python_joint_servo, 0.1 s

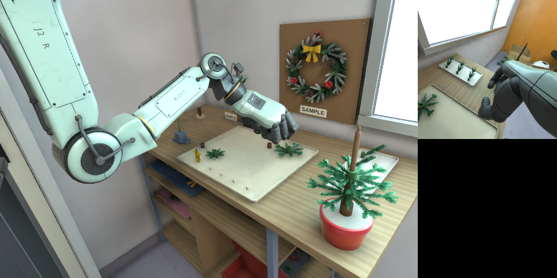R joints -12 -5 114 -35 -84 87, 545 -19 187, 35 10 -93, 31 -95 1, 15, tips 22 33 129, 23 80 130, 7 52 89, -13 49 80. Torso joints 833. Camera 73 -480 521, 44 78 -44, 84 -54 -12
arm.servo_j([-0.205, -0.089, 1.987, -0.616, -1.470, 1.515])
arm.gripper.move(0.015)
arm.move_thumb(0.022, 0.033, 0.129)
arm.move_index(0.023, 0.080, 0.130)
arm.move_middle(0.007, 0.052, 0.089)
arm.move_ring(-0.013, 0.049, 0.080)
torso.move(0.833)

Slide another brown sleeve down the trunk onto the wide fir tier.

arm.servo_j([-0.310, -0.080, 1.933, -0.581, -1.399, 1.492])
arm.gripper.move(0.014)
arm.move_index(0.023, 0.081, 0.130)
